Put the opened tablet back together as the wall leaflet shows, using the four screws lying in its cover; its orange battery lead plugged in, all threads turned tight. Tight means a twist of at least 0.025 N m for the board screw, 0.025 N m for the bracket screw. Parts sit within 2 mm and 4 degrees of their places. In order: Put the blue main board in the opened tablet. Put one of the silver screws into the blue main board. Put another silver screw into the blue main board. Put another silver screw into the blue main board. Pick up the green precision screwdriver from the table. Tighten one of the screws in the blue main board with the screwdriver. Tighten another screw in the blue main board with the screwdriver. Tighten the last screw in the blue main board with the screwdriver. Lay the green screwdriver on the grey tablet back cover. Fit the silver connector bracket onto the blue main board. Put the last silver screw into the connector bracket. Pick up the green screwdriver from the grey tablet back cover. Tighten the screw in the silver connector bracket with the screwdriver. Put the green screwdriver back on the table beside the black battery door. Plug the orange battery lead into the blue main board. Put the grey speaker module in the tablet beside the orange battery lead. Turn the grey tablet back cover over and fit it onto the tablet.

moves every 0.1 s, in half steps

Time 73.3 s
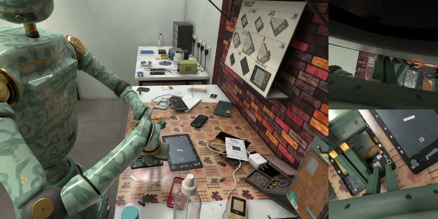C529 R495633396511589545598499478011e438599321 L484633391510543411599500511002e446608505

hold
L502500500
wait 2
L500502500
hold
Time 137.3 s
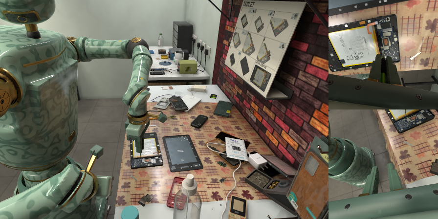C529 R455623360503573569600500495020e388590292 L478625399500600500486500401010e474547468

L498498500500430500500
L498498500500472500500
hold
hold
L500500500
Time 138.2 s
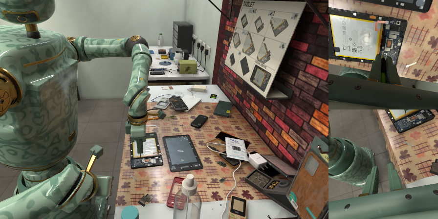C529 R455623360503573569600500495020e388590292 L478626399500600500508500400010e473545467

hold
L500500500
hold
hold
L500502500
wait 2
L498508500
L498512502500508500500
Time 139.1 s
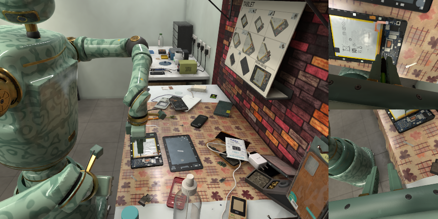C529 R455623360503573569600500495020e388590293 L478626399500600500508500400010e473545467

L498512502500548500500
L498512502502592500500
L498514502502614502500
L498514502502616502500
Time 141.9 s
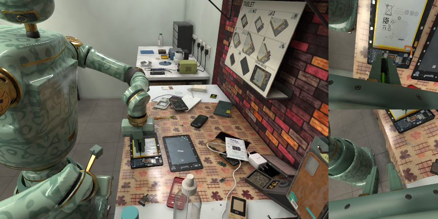C529 R455623360503573569600500495020e388590293 L478626399501600499600499508010e469579471

L502492500500454502500
L503492495500414498500
L503496493500394498500
L505498493498392498500
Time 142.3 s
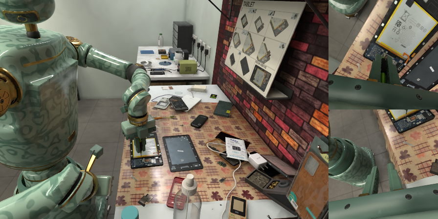C529 R455623360503573569600500495020e388590293 L479625398500600501583500556010e471574470

L505498495498388498500
L505498495498390500500
L503496493498390500500
L505496495500390498500
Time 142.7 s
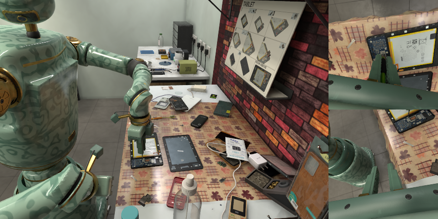C529 R455623360503573569600500495020e388590293 L480625397500600500516500599010e472568469

L505498495500388498500e503478493
L503498495498390500500
L503498495498388500500
L503498495498390500500
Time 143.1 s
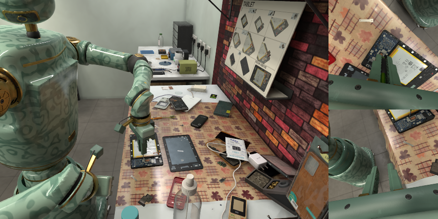C529 R455623360503573569600500495020e388590293 L481625396500600500440500580010e473563468

L505498493500388498500
L505498493500388498500
L503498495498388500500
L503496495498390500500
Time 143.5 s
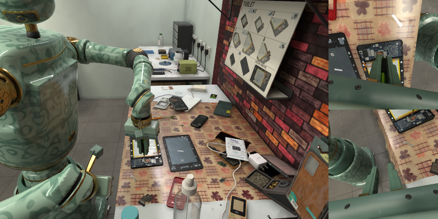C529 R455623360503573569600500495020e388590293 L482625395500600500401500511010e473557466

L503496495498390500500
L503498493498390498500
L505498493498390498500
L505496495498390500500
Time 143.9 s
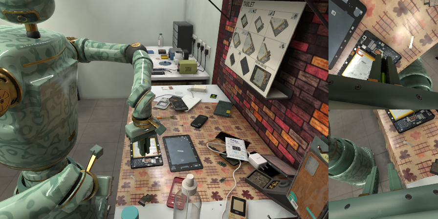C529 R455623360503573569600500495020e388590293 L483624393501600500423500436010e473550463

L503498495498390500500
L503498495500390500500
L501500496500388500500
L500502498498394498500
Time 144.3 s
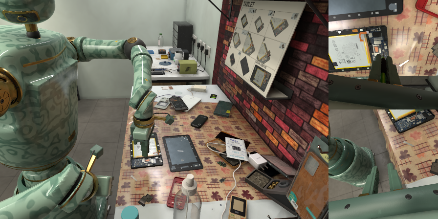C529 R455623360503573569600500495020e388590293 L484624392500600501493501400010e472545460

L500504500498434498500
hold
L498500500
hold
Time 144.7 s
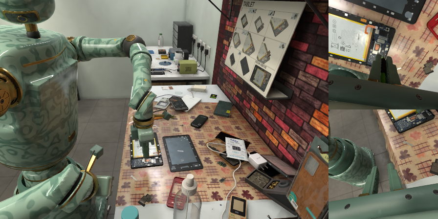C529 R455623360503573569600500495020e388590293 L484625392500600500522500403010e471543459

L498498500500500500500
L498500500
L498504500
L498506500
L500506502
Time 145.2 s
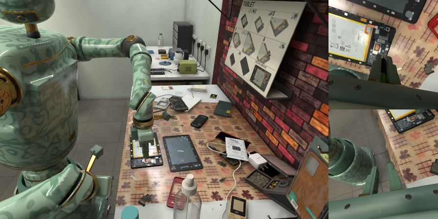C529 R455623360503573569600500495020e388590293 L484626392500600500522500403010e471543459

L500504502
hold
L500500500
hold
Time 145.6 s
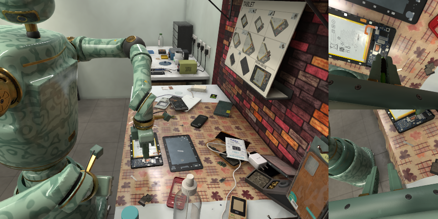C529 R455623360503573569600500495020e388590293 L484626392500600500522500403010e471543459

hold
L500502500
hold
L500502502
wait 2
L500508500
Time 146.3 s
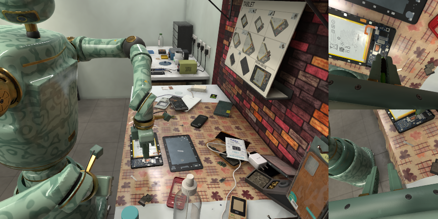C529 R455623360503573569600500495020e388590293 L484626392500600500522500403010e471544459

L498512500500508500500
L498512502502546500500
L498512502502588502500
L500512502502608502500e505536507
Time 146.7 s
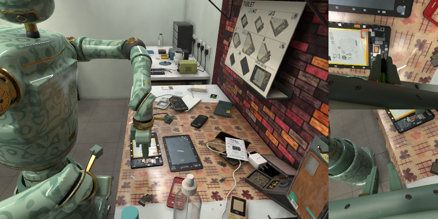C529 R455623360503573569600500495020e388590293 L484626392501600500491500400010e472546460

L500512502502614502500e504534510
L500512502502616502500e502536512
L500512502502616502500e502536510
L500512502502614502500
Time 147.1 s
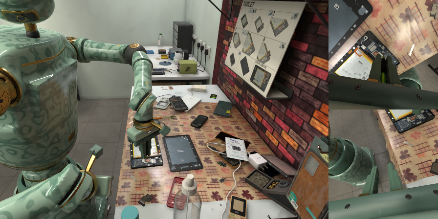C529 R455623360503573569600500495020e388590293 L484626392500600500421500439010e472552462

L500512502502612500500
L500512502502614500500
L501512504502614502500
L501512504502616502500
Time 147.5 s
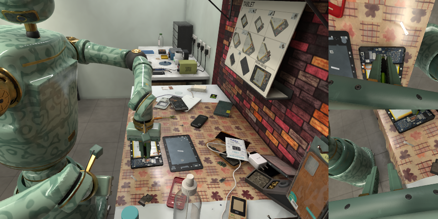C529 R455623360503573569600500495020e388590293 L484626392500600500401500517010e472558463

L500514502502614502500
L500514502502614500500
L500514502502614500500
L500514502500614502500
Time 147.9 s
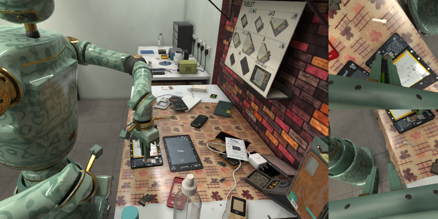C529 R455623360503573569600500495020e388590293 L484626392501600500445500583010e472564464

L500514502502616502500
L500514502502616502500
L500514502502616502500
L500514502500614502500
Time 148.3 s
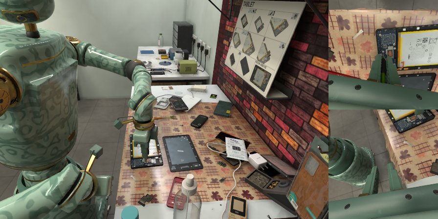C529 R455623360503573569600500495020e388590293 L484626392500600500524500597010e471569464

L498514502500614502500
L498514502500614502500
L498514502502614502500
L498514502502614502500
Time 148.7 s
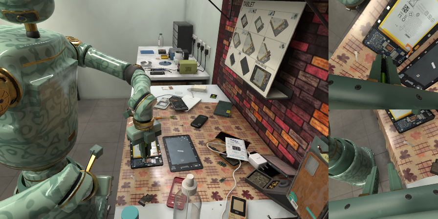C529 R455623360503573569600500495020e388590293 L484626392500600500588500548010e470574464

L498514502502608502500
L498514502500570502500
L498514502500528502500
hold
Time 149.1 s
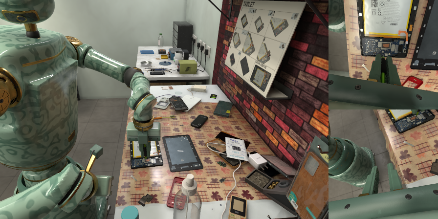C529 R455623360503573569600500495020e388590293 L484626392501600500600499499010e469577463

hold
L498504502
L498496502500492502500
L498494502500454502500
L500494500500410500500
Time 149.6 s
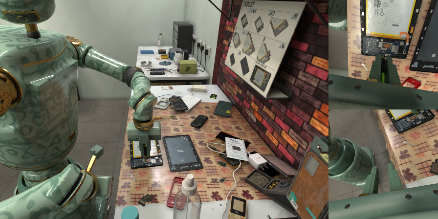C529 R455623360503573569600500495020e388590293 L484626392500600500599500512010e469575464

L500496500500386498500
L500498500500384498500
L500498500498382498500
L500498500498382498500
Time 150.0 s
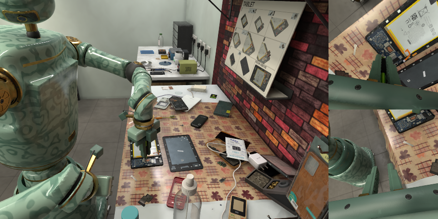C529 R455623360503573569600500495020e388590293 L484625392500600500557500582010e471570464

L500500500498382500500
L500500500498380500500
L500500500500380500500
L498498502500382500500
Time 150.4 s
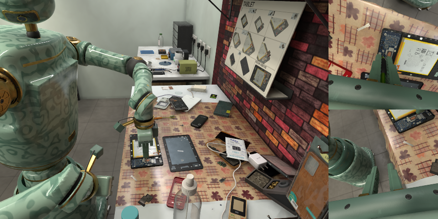C529 R455623360503573569600500495020e388590293 L484625392500600500475500597010e472565464

L498498500498382498500
L500498500498384498500
L500498500498382500500
L500498500498380500500e501464494
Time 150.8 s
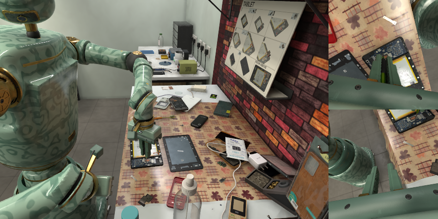C529 R455623360503573569600500495020e388590293 L484625392500600500411500545010e473559464

L498500500500382500500
L498498500500384500500
L500498500498384500500
L500498502498384500500
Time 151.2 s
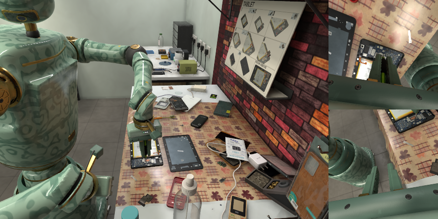C529 R455623360503573569600500495020e388590293 L484625392500600500408500462010e472552462

L498500502498382500500
L498500500500380498500
L498498498500384498500e493462485
L500498500498384500500
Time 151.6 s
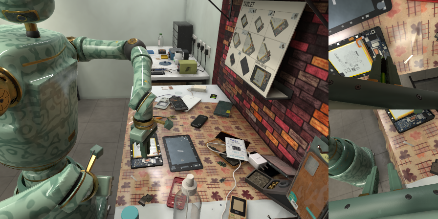C529 R455623360503573569600500495020e388590293 L484625392501600501469501405010e472545460

L500498500498384500500
L500498500498388500500
L498498500500430498500
L498498500500474500500
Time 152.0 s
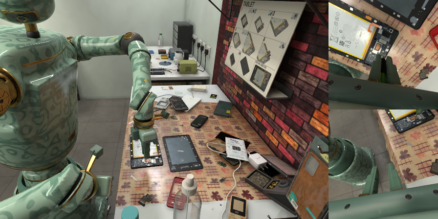C529 R455623360503573569600500495020e388590293 L484625392500600500539500408010e470539457

L498498500500496500500
hold
L500500502
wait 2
L498502500
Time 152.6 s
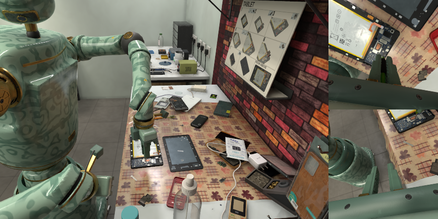C529 R455623360503573569600500495020e388590293 L484625393500600500541500409010e470539457

L498506500
L498510500
L500512502500508500500
L500512502500548500500e505518503
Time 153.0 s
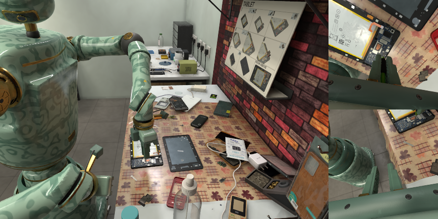C529 R455623360503573569600500495020e388590293 L484626393500600500539500408010e470540457

L500512502500590500500e508528511
L500512502502612502500e508536513
L500512502502616502500
L500512502502618502500
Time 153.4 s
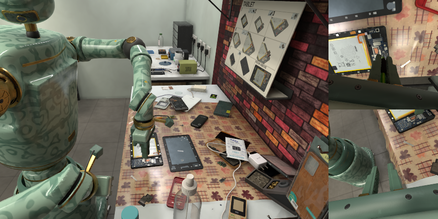C529 R455623360503573569600500495020e388590293 L484626392500600500469500405010e472545460

L498512502502618500500
L498512502502618500500
L498512502502620502500
L500512502502618502500
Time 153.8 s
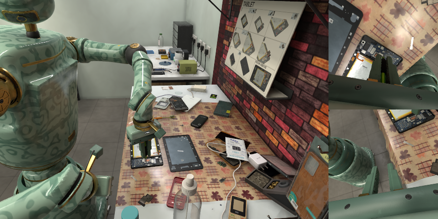C529 R455623360503573569600500495020e388590293 L484626392501600500408501461010e473553462

L498512502502618502500
L499512504502618502500
L499514504502620502500e498530502
L499514504502618502500
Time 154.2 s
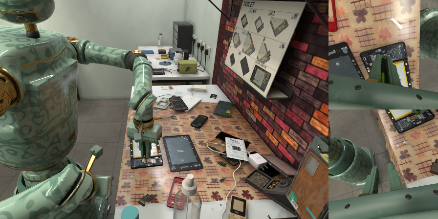C529 R455623360503573569600500495020e388590293 L484626392500600499410501543010e473559464

L499514504504620501500
L499514504504618501500
L499514504502616502500
L499514504502618502500
